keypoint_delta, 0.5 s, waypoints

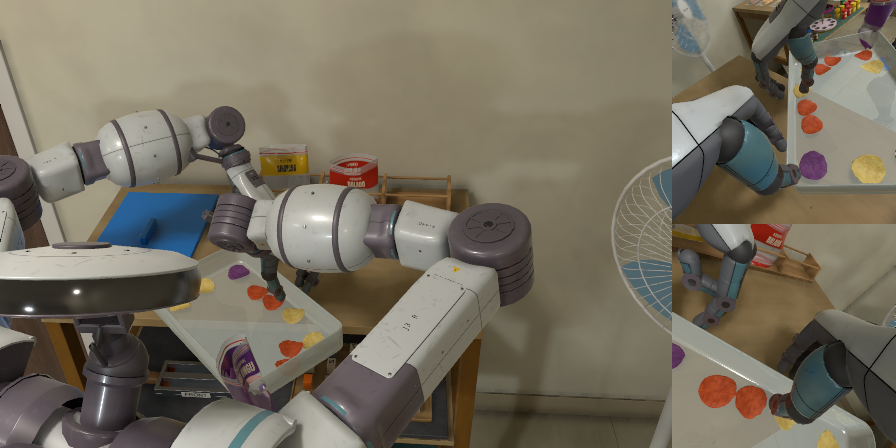R -124 898 1058, -1 100 0, 77 1 64, 32, tips 22 31 153, 30 83 155, 6 83 154. L -221 883 1186, -20 96 -19, -85 -7 52, 12, tips 26 -36 153, 23 -83 155, 9 -54 91. Camera 947, -2 58 82, 100 4 0

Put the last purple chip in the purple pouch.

R500500500512501511487500490t500507500i500490500m500490500 L500501500503501498495500502t495500500i500502499m500500500
